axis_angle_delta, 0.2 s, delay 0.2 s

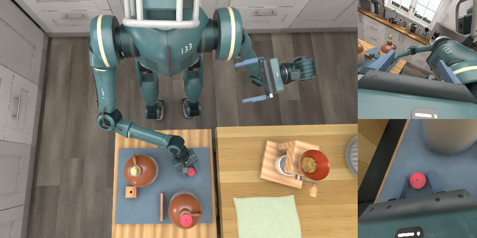R 536 65 29, 58 29 -76, 43 -90 -2, 50. L 249 237 425, 12 -99 -7, -98 -13 18, 110. Base. Camera 502 5 1111, -21 2 -98, 7 100 0

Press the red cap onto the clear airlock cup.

right gripper: 0.1
base: 0.0 0.0 0.0
